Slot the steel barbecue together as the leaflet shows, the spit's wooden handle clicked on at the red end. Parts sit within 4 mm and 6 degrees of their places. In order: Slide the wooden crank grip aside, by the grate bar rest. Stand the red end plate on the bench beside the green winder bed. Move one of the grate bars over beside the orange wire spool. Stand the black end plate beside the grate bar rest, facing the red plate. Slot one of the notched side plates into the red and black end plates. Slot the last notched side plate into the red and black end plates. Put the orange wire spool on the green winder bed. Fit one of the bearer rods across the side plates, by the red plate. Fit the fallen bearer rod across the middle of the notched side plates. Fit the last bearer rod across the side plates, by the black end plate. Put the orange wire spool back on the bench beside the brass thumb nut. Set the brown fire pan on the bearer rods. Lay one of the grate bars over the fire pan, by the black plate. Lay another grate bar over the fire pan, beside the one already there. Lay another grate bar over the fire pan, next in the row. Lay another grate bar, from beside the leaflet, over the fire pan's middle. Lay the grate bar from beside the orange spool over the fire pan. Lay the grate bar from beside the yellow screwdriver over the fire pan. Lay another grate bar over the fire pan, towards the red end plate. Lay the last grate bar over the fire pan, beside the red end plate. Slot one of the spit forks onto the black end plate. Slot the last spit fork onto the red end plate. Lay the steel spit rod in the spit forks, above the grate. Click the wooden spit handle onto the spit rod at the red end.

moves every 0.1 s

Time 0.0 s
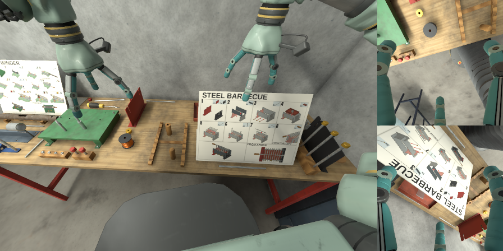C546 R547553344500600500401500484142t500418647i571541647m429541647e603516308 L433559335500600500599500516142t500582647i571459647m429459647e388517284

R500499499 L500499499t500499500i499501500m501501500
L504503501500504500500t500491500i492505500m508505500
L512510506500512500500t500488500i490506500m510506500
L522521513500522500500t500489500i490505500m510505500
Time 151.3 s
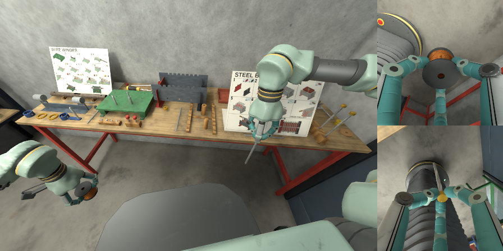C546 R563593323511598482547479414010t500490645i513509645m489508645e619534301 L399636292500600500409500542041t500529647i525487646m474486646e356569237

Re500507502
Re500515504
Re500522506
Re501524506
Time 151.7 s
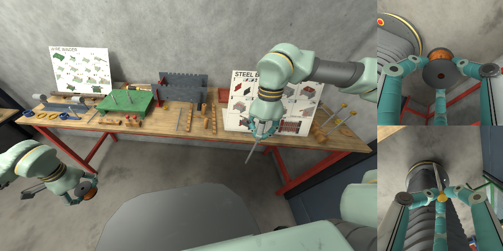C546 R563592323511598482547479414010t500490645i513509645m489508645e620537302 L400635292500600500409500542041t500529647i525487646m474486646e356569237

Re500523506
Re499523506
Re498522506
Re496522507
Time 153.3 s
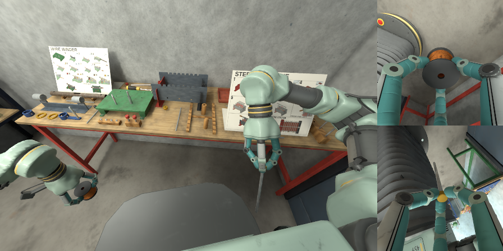C546 R554592293513577437553441439010t500490645i513508645m489508645e613559310 L400635292500600500409500542041t500529647i525487646m474486646e356569237

R481485462467496499500
R482482467467496498500
R482479473468496497500
R483476478468496496500
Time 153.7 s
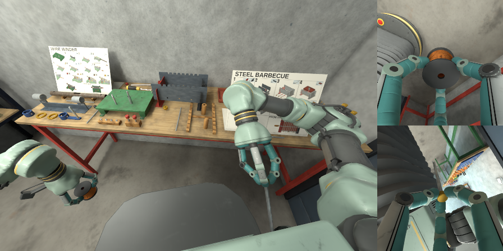C546 R547585281519546413553421469010t500490645i513508645m489508645e605570315 L400635292500600500409500542041t500529647i525487646m474486646e357569237

R484474484468496496500
R484471488468496496500
R485470493468495496500 L501498499
R485469498468495495500
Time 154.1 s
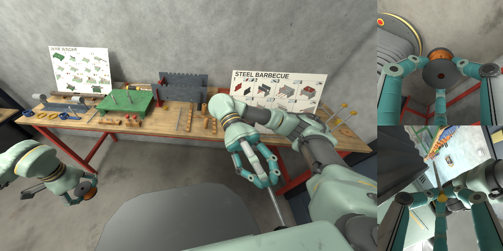C546 R542574277525509404550413505010t500490645i513508645m489508645e595581318 L400635292500600500409500542041t500529647i525487646m474486646e357569237

R486469504468495494500e474529501
R486468508468495494500
R486469513468494494500
R486469517468493494500
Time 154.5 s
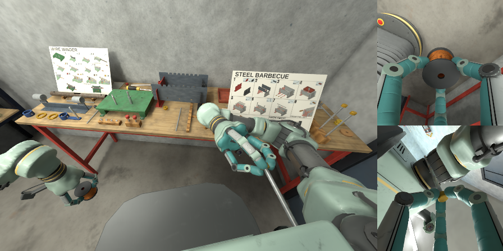C546 R536563281531471409542419540010t500491644i514509645m488508646e587590319 L400636292500600500409500542041t500529647i525487646m474486646e357569237

R486471521468493494500t500524485i460479460m541479457
R486473525468493494500t500521487i459478459m542483455
R486476529469493494500t500523482i474480473m533483467
R486478532469493494500
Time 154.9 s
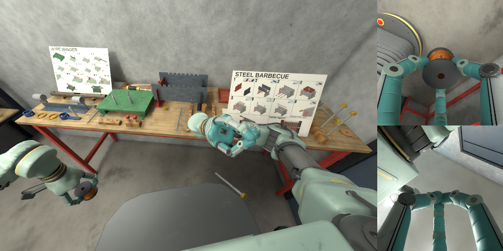C546 R531552291535437430532438572000t500497641i502507640m492501643e581593320 L400636292500600500409500542041t500529647i525487646m474486646e357569237

R485481535469492495500t500494506i508499507m499503504
R485485537469492495500
R484489540469492495500t500496505i506498505m501503503
R484493541469492494500t500502502i499497502m505500501e486501503
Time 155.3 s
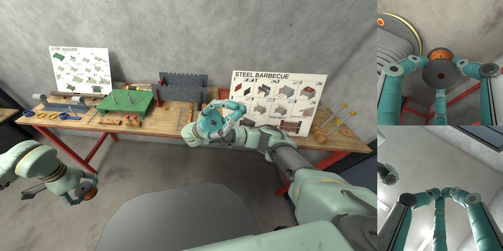C546 R525547306535414462521468592003t500492647i509505647m491505647e575596320 L400636292500600500409500542041t500529647i525487646m474486646e357569237

R485497538471492495500t500504500m505498500
R491499525481495497500i495497500m505497500
Rt500506497i494496496m506496496
Ri494496496m507496496
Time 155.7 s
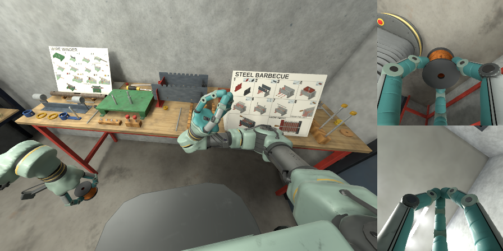C546 R522547315534407483515488598000t500493648i507504647m493504648e572596321 L400636292500600500409500542041t500529647i525487646m474486646e357569237

hold
R502499499
R502499498501500500500t500505498i495497497m506496497
R505499494506501500500t500492501i506503500m494503500
R509500487512502499500t500471502i528516502m473516502
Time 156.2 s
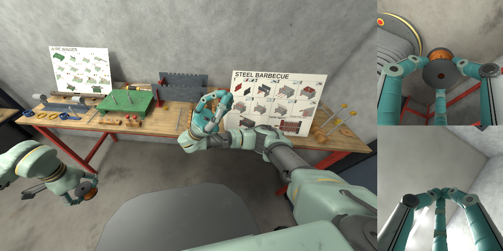C546 R522547315534408482515486598000t500493648i508505647m493504648e572596321 L400636292500600500409500542041t500529647i525487646m474486646e357569237

R514501480521504498500t500454500i540523500m459524499
R517503475527505497500t500463499i537521499m463521499
R518505474531506497500t500474497
R518507475531506496500
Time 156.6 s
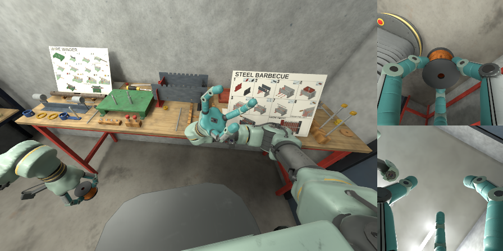C546 R527548307529416455519459589090t500448648i547527647m454527648e579593321 L400636292500600500409500542041t500529647i525487646m474486646e357569237

R517509477531506496500m496502499
R516510479531506495500
R516513482531506495500e519485499
R515515485531506495500e518484499
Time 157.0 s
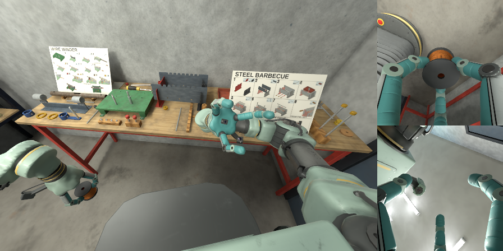C546 R532553298520437425521428566100t500442647i550529647m450529647e587588320 L400636292500600500409500542041t500529647i525487646m474486646e357569237

R515517488531506495500
R515518491531507494500
R516519494531507494500
R516520496531507493500 Li478518487m524521484
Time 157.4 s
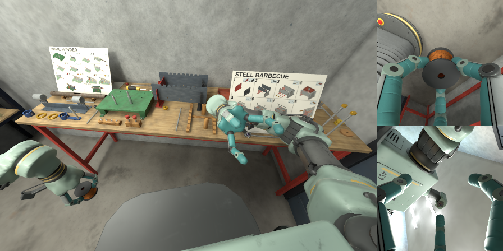C546 R536560295509469406519407533100t500442647i550529647m450529647e594583318 L400636292500600500409500542041t500529647i525487646m474486646e357569237

R516521499531507493500
R516523502530508493500
R517523505530508493500e521473495
R518523507530508492500e523461495
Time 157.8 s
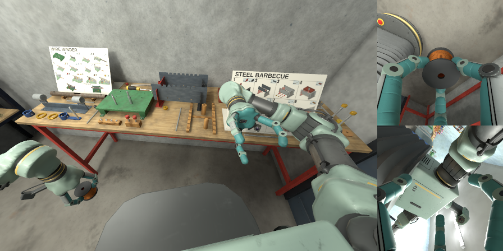C546 R541570295499504400512401496100t500442647i550529647m450529647e601577316 L400636292500600500409500542041t500529647i525487646m474486646e357569237

R520522510530508492500e525453493
R521521513530509491500e524457490
R523520516530510491500e524467486
R524518517529510491500e523473484
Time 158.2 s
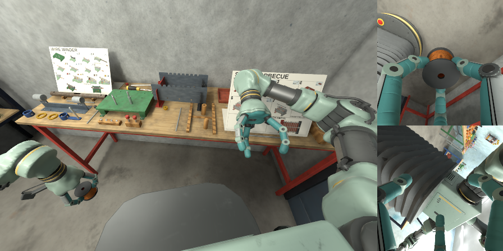C546 R548579300491540409498408460100t500442647i550529647m450529647e610562312 L400636292500600500409500542041t500529647i525487646m474486646e357569237

R526516519529510491500e521479483
R527514521529510491500e522481481
R529511524529511490500
R531510525528511490500
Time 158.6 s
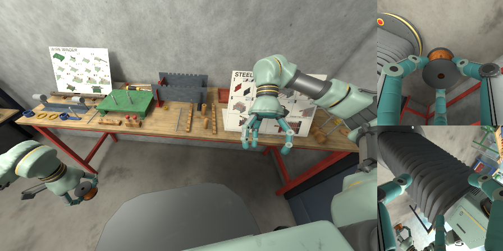C546 R557585309487570430482429432100t500442647i550529647m450529647e619555305 L400636292500600500409500542041t500529647i525487646m474486646e356569237

R533506526528512490500
R535503526528512490500
R538500527528513490500
R540497528527513490500
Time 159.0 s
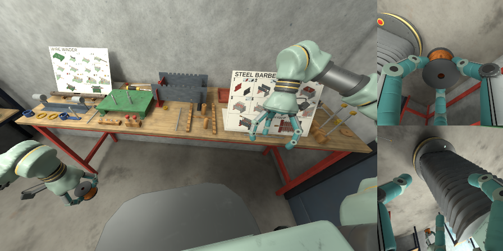C546 R569588319489591459463458417100t500442647i550529647m450529647e626551296 L400636292500600500409500542041t500529647i525487646m474486646e356569237

R543493528527514489500
R543491528526514489500
R539490524522512491500
R531491519518510493500
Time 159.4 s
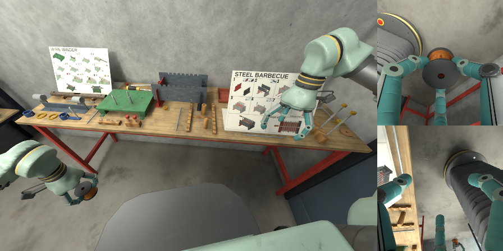C546 R584586330496599491446490417100t500442647i550529647m450529647e632548287 L399636293500600500409500542041t500529647i525487646m474486646e356569237

R519493511511506496500
hold
hold
hold
hold
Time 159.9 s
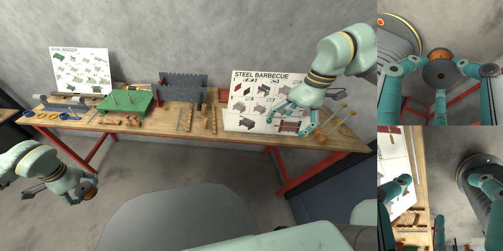C546 R589584334500600500441500419100t500442647i550529647m450529647e634548284 L399636293500600500409500542041t500529647i525487646m474486646e356569237

hold
R500499498
R500499497
hold
R500499498
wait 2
R500497499 L500496499
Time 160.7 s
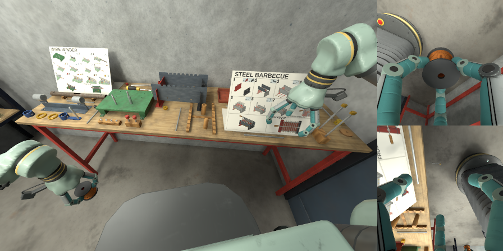C546 R589584333500600500441500419100t500442647i550529647m450529647e634548284 L399636293500600500409500542041t500529647i525487646m474486646e356569237

R500493499e499494503 L500492499e500495502
R500487499e499487502 L500485499e500488502
R500479499e499481503 L500478499e500482502
R500473499e498477503 L500472499e500478501
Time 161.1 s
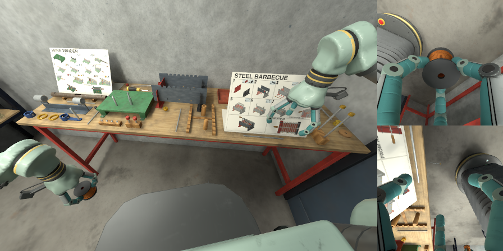C546 R589583333500600500441500419100t500442647i550529647m450529647e634547284 L399635292500600500409500542041t500529647i525487646m474486646e356568237

R500473498e498477503 L501472499e500477502
R501476499e499478503 L501475499e500479502
R501478499e499479502 L501477499e501479502
R501475499e499476502 L500474499e501477501
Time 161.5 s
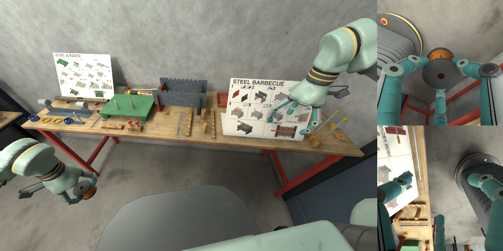C546 R589582333500600500441500419100t500442647i550529647m450529647e634547284 L400634292500600500409500542041t500529647i525487646m474486646e356568237

R500473499e499473502 L500471499e500473502
R500474498e499475502 L500473499e500475502
R500476498e499477502 L500475498e500477502
R500478499e499479503 L500477499e501480502
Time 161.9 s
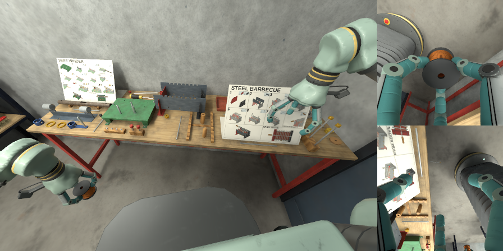C546 R589582333500600500441500419100t500442647i550529647m450529647e634547284 L399634292500600500409500542041t500529647i525487646m474486646e356568237

R500475499e499476503 L500474499e501477502
R500474499e499474502 L501473499t500474488i479518488e501475502
R501472499e499471502 L500470499e500472502
R501474498e499474502 L501473499e500475502
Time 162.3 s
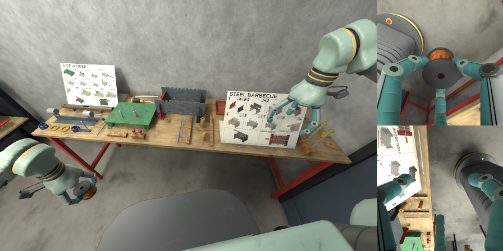C546 R589583333500600500441500419100t500442647i550529647m450529647e634548284 L400634292500600500409500542041t500529647i525487646m474486646e356568237

R501474498e499475502 L500473499e500476502
R500475498e499477503 L500474499e501477502
R500475499e499475502 L500474499e500475501
R500477499e499475502 L500476499e501476502
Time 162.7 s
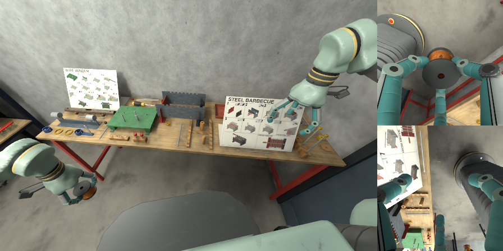C546 R589583333500600500441500419100t500442647i550529647m450529647e634548284 L399634292500600500409500542041t500529647i525487646m474486646e356568237

R500481499e499477501 L500480499e501478502
R501488498 L501487499e501486503
hold
hold
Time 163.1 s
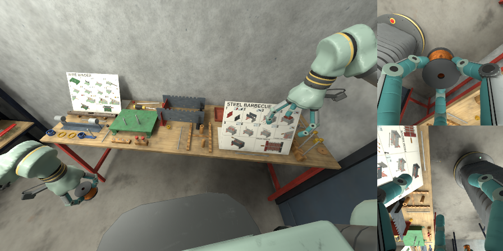C546 R589585333500600500441500419100t500442647i550529647m450529647e634548283 L400636293500600500409500542041t500529647i525487646m474486646e356569237

R500499499 L500497499
hold
hold
hold
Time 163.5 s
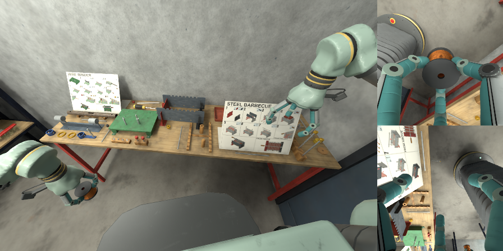C546 R589585333500600500441500419100t500442647i550529647m450529647e634548283 L400636292500600500409500542041t500529647i525487646m474486646e356569237

R511503502501507499500t500510500i493496500m507496500
R524508507502515499500t500514500i490494500m510494500
R541515513503524499500i490494500m510494500
R551519517504530499500t500509500i490494500m510494500
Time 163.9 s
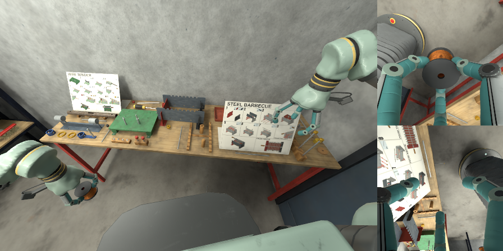C546 R598588336501600502427502432077t500455647i541523647m459523647e636550280 L400636292500600500409500542041t500529647i525487646m474486646e357569237

R558522519505535498500t500511500i490494500m510494500
R559523520505536497500t500511500i489494500m511494500
R559522520506536497500t500512500i489494500m511494500
R558522520506536497500t500511500i489494500m511494500
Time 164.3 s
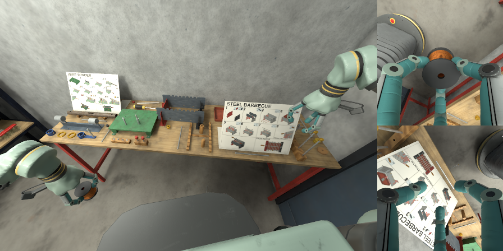C546 R619597344506600506405507469049t500468647i529517647m471516647e638553275 L399636292500600500409500542041t500529647i525487646m474486646e356569237

R558522520506536498500t500505498i494497498m506497498
R558522520505536498500t500517494i479488491m521488491
R558522520505536498500t500503499i497498499m503498499
R558522521505536497500t500512496i485491494m515491494
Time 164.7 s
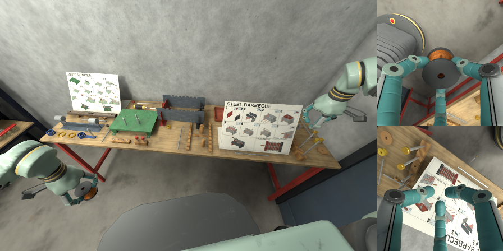C546 R640605351511599508401510514022t500480644i516509643m484509643e638555276 L399636293500600500409500542041t500529647i525487646m474486646e356569237

R558523521506536497500t500494503i506503504m494504504
R556522520506535497500i506504504m493504504
R549519517505530498500
R538514513504524498500i505503502m495503502
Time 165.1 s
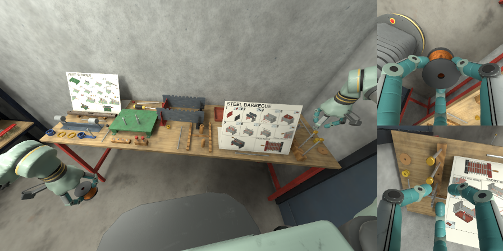C546 R659613358517598508415511552033t500475646i521512647m479512647e634558283 L399636292500600500409500542041t500529647i525487646m474486646e356569237

R522507508502514498500
hold
hold
hold
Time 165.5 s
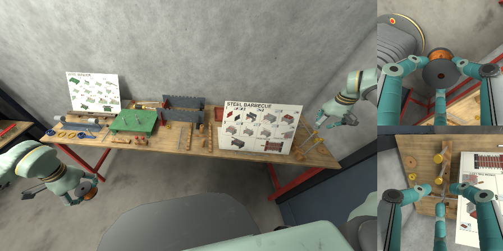C546 R663615360519598507420511560035t500475646i522513647m478513647e632559287 L399636292500600500409500542041t500529647i525487646m474486646e356569237

R499498498
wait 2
Lm523522484
R499498500
hold
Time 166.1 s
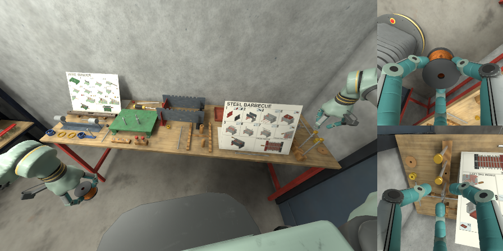C546 R663615360519598507420511559035t500475646i522513647m478513647e632559287 L399636292500600500409500542041t500529647i525487646m474487646e356569237

hold
R499498498
hold
hold
R503508498501500500500
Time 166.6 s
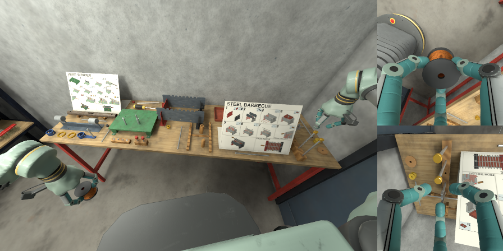C546 R663615360519598508420511559035t500475646i522513647m478513647e631559288 L399636292500600500409500542041t500529647i525487646m474487646e356569237

R507518498
R510530499501500501500
R509534501
R507530501
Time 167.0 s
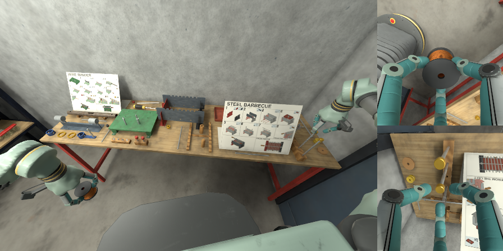C546 R666625360518598508420510560035t500475646i522513647m478513647e630563289 L399636292500600500409500542041t500529647i525487646m474487646e356569237

R504521501
R502510499
hold
hold
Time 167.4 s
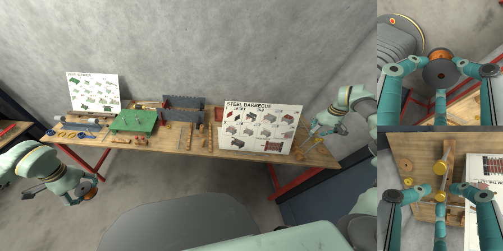C546 R667630361518598508420510559035t500475646i522513647m478513647e629565290 L399636292500600500409500542041t500529647i525487646m474487646e356569237

hold
hold
Rt500503501i496497500m504497500
Rt500504501i495497500m505497500
Rt500505500m505497500
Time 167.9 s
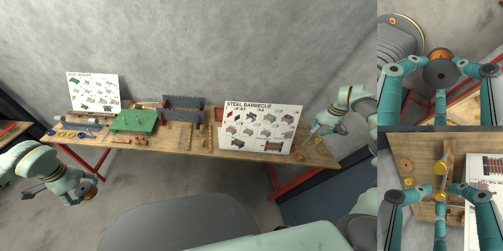C546 R667630361519598508420510559030t500477647i519511647m480511647e629565290 L399636292500600500409500542041t500529647i525487646m474487646e356569237

Rt500506500i495497500m505497500
Rt500506500i495497500m505497500
Rt500506500i495497500m505497500
Rt500506500i495497500m505497500
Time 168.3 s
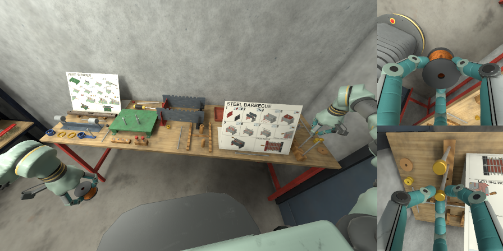C546 R667630361518598508420510559017t500484647i514508647m486508647e629565290 L399636292500600500409500542041t500529647i525487646m474487646e356569237

Rt500502499i498499499m502499499
Rt500514492i482490488m518489488
Rt500527482i467481472m533481472
Rt500535474i460477459m541477458
Rt500533475m540477459
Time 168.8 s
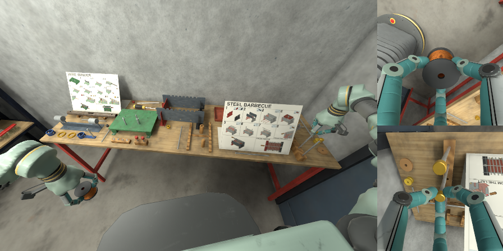C546 R667630361518598508420510559011t500487646i512507646m488507646e629565290 L399636292500600500409500542041t500529647i525487646m474487646e356569237

Ri461478462
Rt500532476
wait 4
R500497498
hold
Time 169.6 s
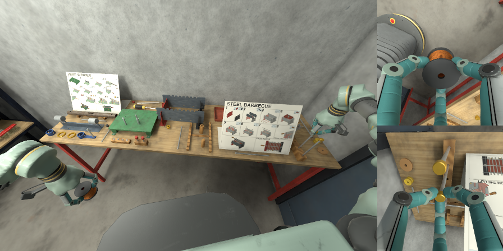C546 R667630361518598508420510559011t500488645i511507645m488507646e629565290 L399636292500600500409500542041t500529647i525487646m474487646e356569237

hold
R499494498
R499489499 Li479519488m524521485
R499481499
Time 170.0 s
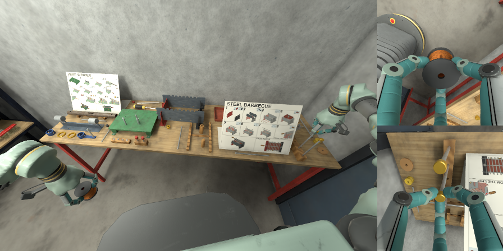C546 R667628360518598508420510559011t500488645i511507645m488507646e629565290 L399636292500600500409500542041t500529647i525487646m474487646e356569237

R500475498m541478459
R499470498
R496467497
R482465496
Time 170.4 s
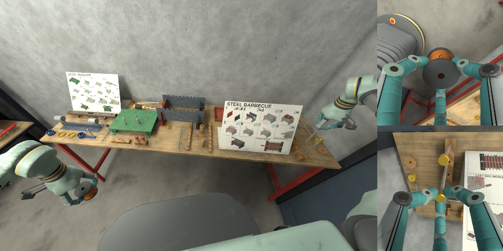C546 R667619360518598509420510559011t500488645i512507646m488507646e630561289 L399636292500600500409500542041t500529647i525487646m474487646e356569237

R467464494
R454463492
R449464490
R447465491
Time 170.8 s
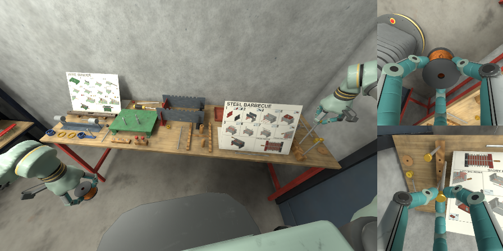C546 R653607359519598509420510559011t500488645i512507646m488507646e634557283 L399636292500600500409500542041t500529647i525487646m474487646e356569237

R445468492500500500500
R443474496
R442482499t500531478e494492512 Le500499502
R448489502
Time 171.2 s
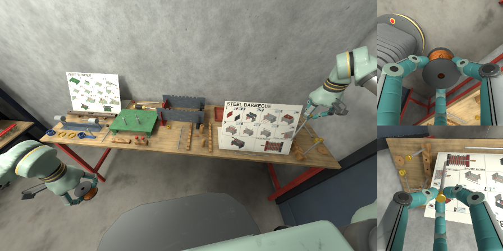C546 R634598357519598509420510559011t500488645i512507646m488507646e634554284 L399636293500600500409500542041t500529647i525487646m474487646e356569237

R459493502
R475496501
hold
hold
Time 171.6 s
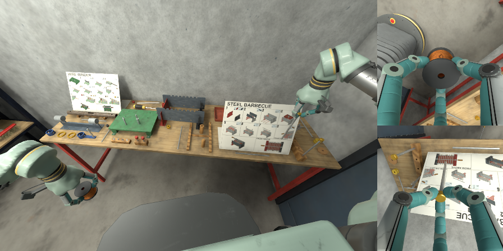C546 R623597358519598509420510559011t500488645i512507646m488507646e632553286 L400636292500600500409500542041t500529647i525487646m474487646e356569237

hold
hold
hold
hold
R500499499
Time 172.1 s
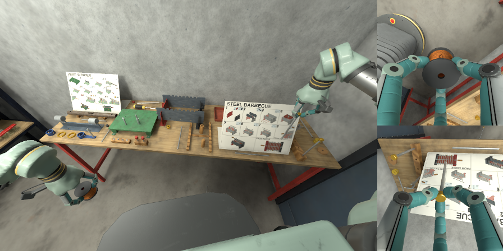C546 R623597358519598509420510559011t500488645i512507646m488507646e632553287 L399636292500600500409500542041t500529647i525487646m474487646e356569237

Ri461478461m541478458
hold
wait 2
B501504500
B503512500
